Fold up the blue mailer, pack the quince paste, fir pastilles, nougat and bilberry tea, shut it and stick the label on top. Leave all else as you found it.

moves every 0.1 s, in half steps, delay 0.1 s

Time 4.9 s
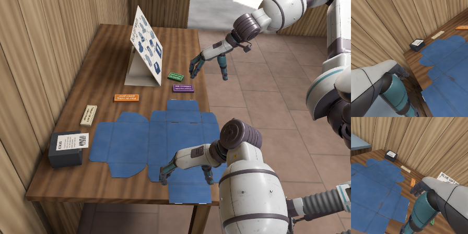C542 R545671507499600500400499506119t521486652i530630654m506630655e673586551 L518685380500600500600500495119t522514652i530370654m506370654e559655266

hold
R500496500 L500494500e500510503
R500484500e504506512 L500482500e498526511
R500468500e504506519 L500468500e499528516
R501456502e505494516 L501458502e500518520
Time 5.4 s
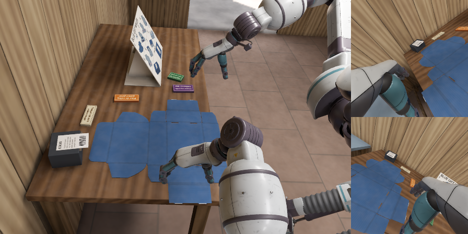C542 R545669507499600500400499506119t521486652i530630654m506630655e673586552 L518683380500600501600500495119t522514652i530370654m506370654e558657267

R500446500e505486514 L500446500500500503500e498508524
R502452499e504486512 L500452500e498502521
R502460499500500500500e503484510 L500460500e500494517
R498464501e500480510 L498466501e502488513
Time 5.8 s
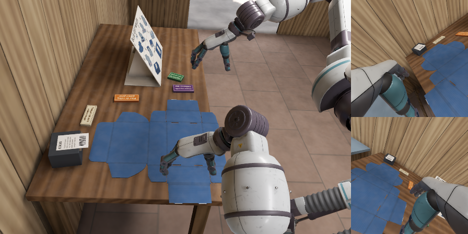C542 R545658507499600500400499506119t521486652i530630654m506630655e674584555 L518672380499600501600501495119t522514652i530370654m506370654e558659271

R498460501e499480508 L500462500e501488514
R499464498e499482508 L500462500e501488514
R500468500e499482508 L500466500e502488513
R500464500e499482508 L500466500e502488513
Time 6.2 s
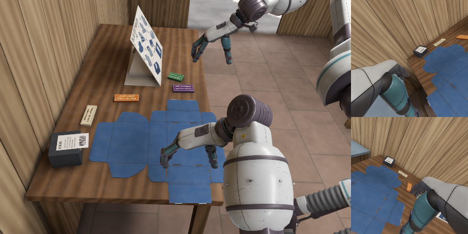C542 R545650507499600500400499506119t521486652i530630654m506630655e674580557 L518664380499600501600501495119t522514652i530370654m506370654e559657273

R500464500e499484508 L500466500e504488515
R500466500e497484510 L498466501e503492518
R500468500e496486511 L498468501e504496519
R499476498e492492513 L500476500499500498500e509502518
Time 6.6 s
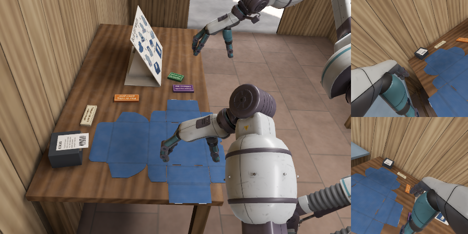C542 R545642507499600500400499506119t521486652i530630654m506630655e674576558 L518656380499600501600501495119t522514652i530370654m506370654e560655276

Re491502512 Le507516520
L500500500
hold
hold
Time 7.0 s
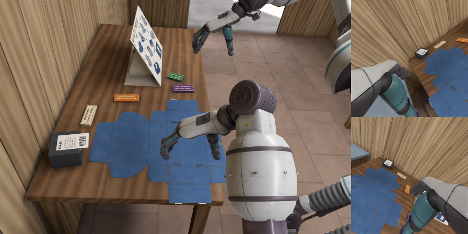C542 R545640507499600500400499506119t521486652i530630654m506630655e673576561 L518655380500600500600500495119t522514652i530370654m506370654e561657280

hold
hold
B499498500
R498500501 B496494501
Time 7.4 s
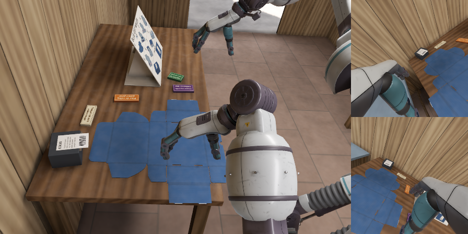C542 R545640507499600500400499506119t521486652i530630654m506630655e673576561 L518654380500600500600500495119t522514652i530370654m506370654e561657280

B493489502
B490485503
R504498505500500500500 B488480503
B485476503
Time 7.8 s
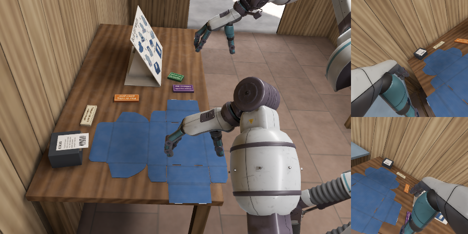C542 R548640511499600500400499505119t521486652i530630654m506630655e675576565 L521654384500600500600500496119t522514652i530370654m506370654e564657283

R501500502 B483473504
B481470505
B479467506
B478465506
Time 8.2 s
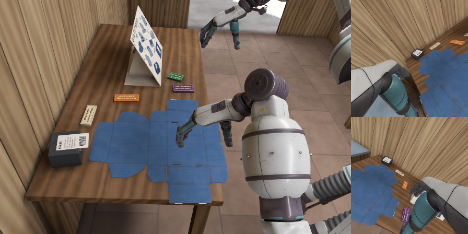C542 R554640521499600500400499504119t521486652i530630654m506630655e681576576 L530654393500600500600500497119t522514652i530370654m506370654e574657293

B477463506
B477463505
B477463506
B477463506
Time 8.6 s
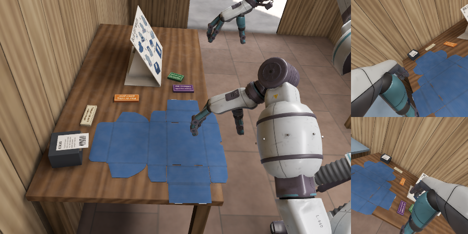C542 R563640535499600500400499502119t521486652i530630654m506630655e688576591 L541654407500600500600500499119t522514652i530370654m506370654e586657307

B478464506
B479466505
B480469505
B482472505
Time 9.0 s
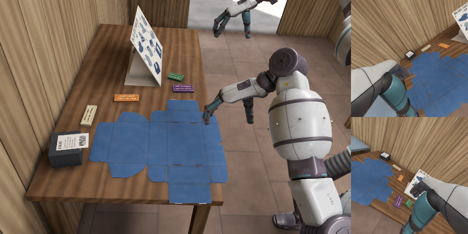C542 R571640548499600500400499501119t521486652i530630654m506630655e695576606 L551654419500600500600500501119t522514652i530370654m506370654e598657320

B484475504
B487479503
B490483502
B492487502
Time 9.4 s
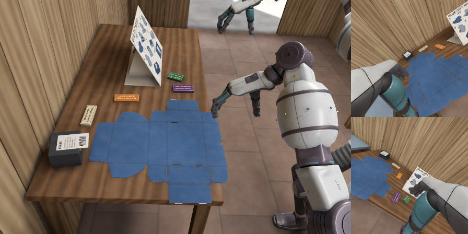C542 R577640556499600500400499499119t521486652i530630654m506630655e700576617 L558654428500600500600500502119t522514652i530370654m506370654e607657330

B495492502
hold
hold
L498502497
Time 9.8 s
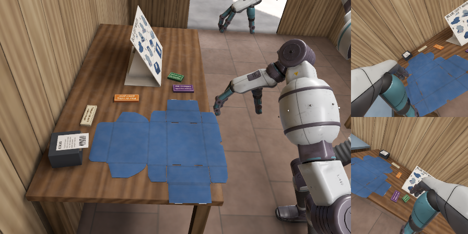C542 R578640559499600500400499499119t521486652i530630654m506630655e702576621 L560654430500600500600500502119t522514652i530370654m506370654e610657333

hold
hold
hold
R500500500
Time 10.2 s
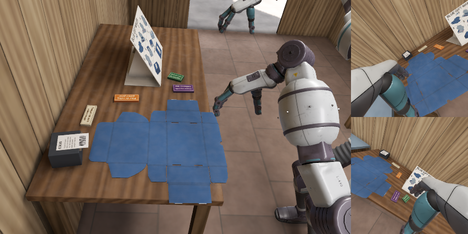C542 R578640558499600500400499499119t521486652i530630654m506630655e702576621 L560654430500600500600500502119t522514652i530370654m506370654e610657333

hold
hold
hold
R486512491e474534512 L491510492e508490487
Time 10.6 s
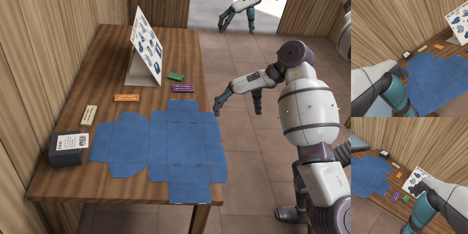C542 R578640558499600500400499499119t521486652i530630654m506630655e702576621 L560654430500600500600500502119t522514652i530370654m506370654e610657333

R473524480e450550517 L481518484e516482471
R466534478500500497500e444532509 L476524481500500497500e518478467
R464530479500500497500e450484493 L476524481e517476470
R464532475500500497500e449438476 L476526478500500497500e519474468
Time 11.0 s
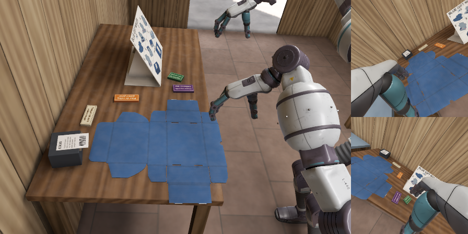C542 R572645555500600500400500499119t521486652i530630654m506630655e693582623 L556658427501600500600499502119t522514652i530370654m506370654e612654328

R464532472e443410460 L475524476e520484473
R460536470e437406452 L472528473502498499500e520500477
R452538469499500498500e425410444 L468532474
R446548465e411436444 L462538469502500499500
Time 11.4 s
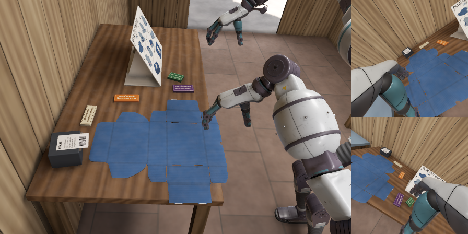C542 R564652549502600501400502499119t521486652i530630654m506630655e680565615 L550664422503600500600497503119t522514652i530370654m506370654e615650323

R440554460499498498500 L459542466500500497500
R435558456499498498500 L455544464500500497500
R432558456499500498500 L452544463500500497500
R431560454499500498500 L454548462500500497500
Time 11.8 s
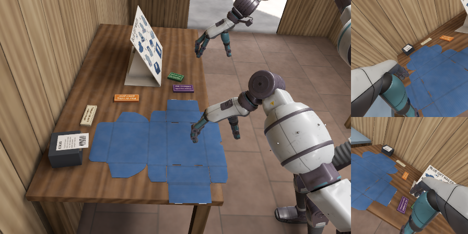C542 R550664539505600500400505498119t521486652i530630654m506630655e659556604 L541673414505600500600495502119t522514652i530370654m506370654e619653320

R430560453499498498500 L454548462502500499500e516524495
R430560453 L453546460502498499500e514526499
R430560453502500499500e408546464 L453546460500498497500e512516499
R431560454500500497500e417574482 L454546462500500497500
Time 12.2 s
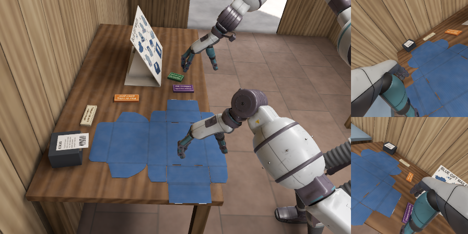C542 R535678529508600500400508497119t521486652i530630654m506630655e635558592 L531683405508600500600492503119t522514652i530370654m506370654e622657319

R430562457e424586485 L455550464
R428560457500500500500e430582480 L452548463500500500500
R430560453500498500500e432594479 L453546460500498497500
R430560453499498498500e434592472 L453546460
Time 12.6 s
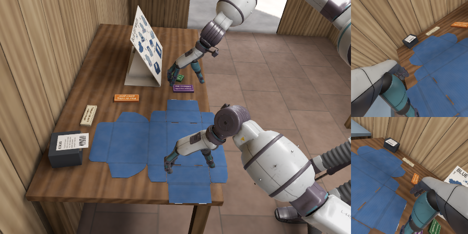C542 R520691519511599501401511497119t521486652i530630654m506630655e617574586 L521694397511599500599489503119t522514652i530370654m506370654e624659319

R438554461e448580474 L459542466500500500500
R464530479e473550488 L478524481500500500500
R489506496500500503500
hold
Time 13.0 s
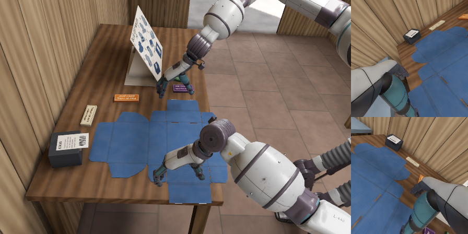C542 R510701512513599500401513496119t521486652i530630654m506630655e606590581 L514702391513599501599487504119t522514652i530370654m506370654e623661321

hold
R500500500
hold
R497502500 L496502498
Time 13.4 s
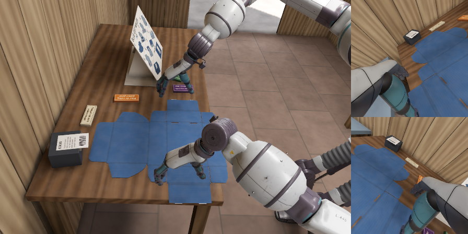C542 R510700512512599500401512496119t521486652i530630654m506630655e607590582 L515701392512599500599488504119t522514652i530370654m506370654e623661321

R497500500
L500500500
hold
hold
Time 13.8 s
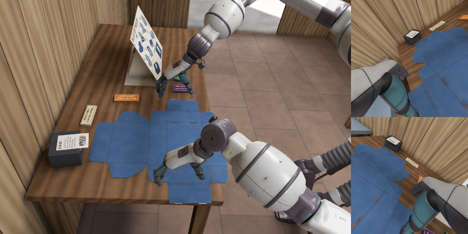C542 R510700512512599500401512496119t521486652i530630654m506630655e606590581 L514701391512599500599488504119t522514652i530370654m506370654e623661321

R508528504 L504530502
R515556506 L511558504
R515564506 L514568505
R511550504 L511558504
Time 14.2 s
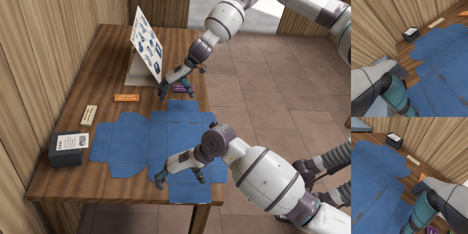C542 R512708513512599500401512496119t521486652i530630654m506630654e606593582 L516709392512599500599488504119t522514652i530370654m506370654e625664321

R508534504 L507542502
R504524502 L506526501
R500516500 L502518499e503500498
R502516499 L500518500
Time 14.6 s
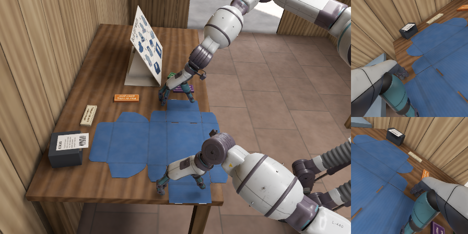C542 R513715513512599500401512496119t521486652i530630654m506630654e605597582 L517717392512599500599488504119t522514652i530370654m506370654e627668321

R500512500 L500510500
R500506500
hold
hold
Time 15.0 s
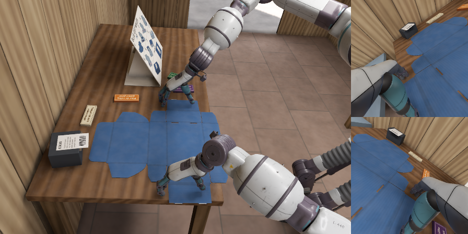C542 R513716513511599500401511496119t521486652i530630654m506630654e604598581 L517718392511599500599489504119t522514652i530370654m506370654e627668321

R511506502 L507508500
R521508502500502497500 L513508500
R536508501 L517506500500502497500m500500501
R546508501500504497500 L520506500m500503501
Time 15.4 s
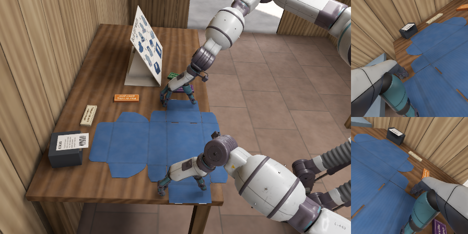C542 R516716513511599500401511497119t521486652i530630654m506633654e605598582 L519718392510599500599490503119t522514652i530370654m506366654e628668320

R553506500500506497500m500495502 L526506501501504494500m500504501
R556506501499506496500 L531506502501506494500m500506502
R554506499499506496500m500494501e521504524 L536506501499506496500m500507502
R556506501m500494501e518508521 L536506501500506497500
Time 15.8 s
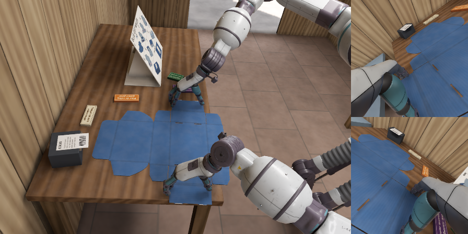C542 R527716513510600500401510501119t521486652i530630653m506633654e610597588 L524718392510599500599490500119t522514652i530370653m506366654e631668317

R556506501501506494500m500494501 L534508502502506496500m500507501
R554506502499506496500 L534508499501506494500
R554508499499506496500 L536508501501506494500m501505501
R556506501499506496500 L536506501501506494500
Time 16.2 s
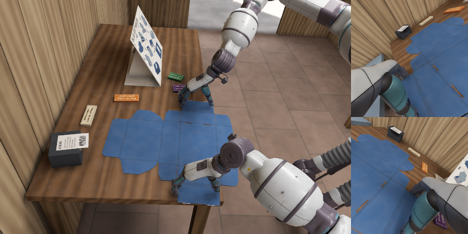C542 R538716513510600499401510505119t521486652i530630653m506630655e615598593 L531718392510600499599490496119t522514652i530370653m505369654e636666314

R556506501501506494500 L536506501501508494500m501506501
R551506502501506494500m500497501 L533508500
R533506500 L521508502501504494500
Lm500504501
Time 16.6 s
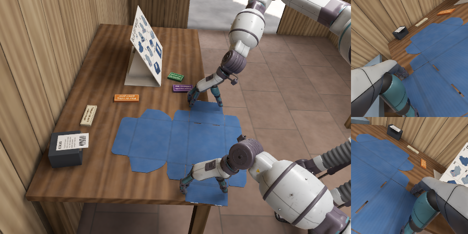C542 R549716513510599499401510509119t521486652i530630653m506630655e619599597 L538718393510600499599490491119t522514652i530370653m506371654e641666310

hold
Rm500498501 L502508499499500496500
Lm500503501
hold
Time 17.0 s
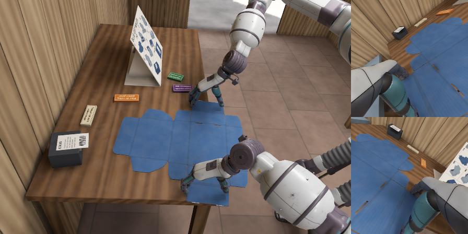C542 R549716513510599499401510509119t521486652i530630653m506629655e619599597 L538718393510599499599490491119t522514652i530370653m506371655e641665310

R500504500 L500504500m500503501
R497490500m500498500 L496482501
R496474501m500499500 L495458504500502497500m499502500
R495458504499498498500 L519452516503512500500m499499500
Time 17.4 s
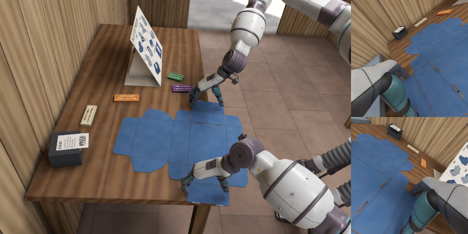C542 R549715513511599499401511509119t521486652i530630653m506628655e619598597 L538715393511599499599489491119t522514652i530370653m506373655e641665310

R500454507498494501500m500502499 L548466527504522505500m500497499
R510454510499488506500 L566484535506530508500
R518458517499482506500 L573498538506532508500
R523466520499478506500m500501500 L577504540506534508500m500499500e543486470
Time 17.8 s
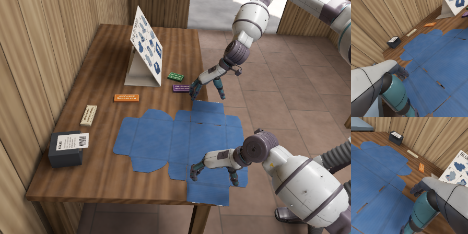C542 R550705515509600499400509502119t521486652i530630653m506630654e625594601 L548709399506600500596494473119t522514652i530370653m506371655e645662306

R523470520498478507500 L577504540506534508500e541482472
R524472519499478508500 L577504540506532508500
R523470520499478508500 L576506538508532507500
R524472519498478507500 L576506538508534507500
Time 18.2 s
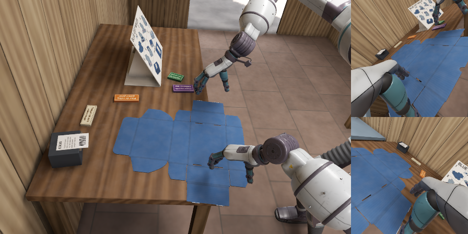C542 R555698520503600500401503486119t521486652i530630653m506631654e637593609 L564710408499600503587502450119t522514652i530370653m506370655e654659300

R523472520498478507500 L576504538506534508500
R523472520498478507500 L574504539506534508500
R524470522498478507500 L574506539508534507500
R524472519498478507500 L574506539509534508500
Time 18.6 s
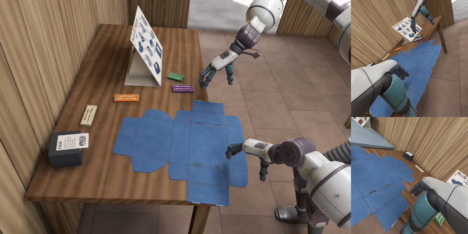C542 R559692524497600498405497469119t521486652i530630653m506631654e651595616 L580711416494600507571510430119t521514652i530370653m506370655e661657296

R523474518499480506500 L571504534506530508500e520484487
R513484510500488503500 L543502520504518505500
R504496505 L513502508
hold
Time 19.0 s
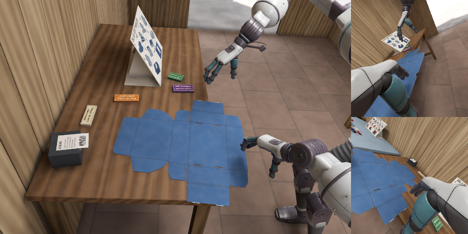C542 R563687527493600497410493458119t521486652i530630653m506631654e663598621 L592711423490599512557516419119t522514652i530370653m506370655e666655294

hold
R500500500500500500500
hold
R503498500 L503498500
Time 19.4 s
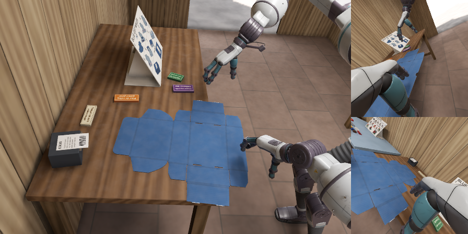C542 R563687527494600497409493458119t521486652i530630653m506631654e663598621 L592711423491599512557516419119t521514652i530370653m506370655e666655294

R503498500 L503498500
hold
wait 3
R500500503
R499500508
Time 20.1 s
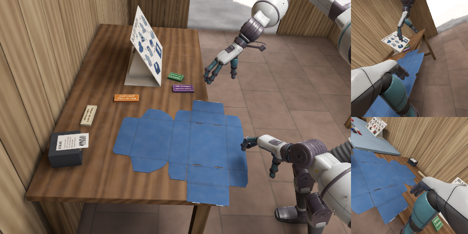C542 R564687527494600497409493458119t521486652i530630653m506631654e663598622 L592711423491599512557516419119t521514652i530370653m506370655e666655294

R500498513
R498498517503502500500
R497498522
R496500525503502500500
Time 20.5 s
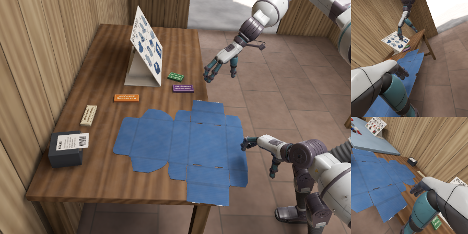C542 R563686530493600498409493459119t521486652i530630653m506631654e665599622 L592711423491599513557516419119t521514652i530370653m506370655e666655294

R496498528
R496496531503502500500e519502506
R496496535503502500500e522500506
R498498537503502500500e521506504
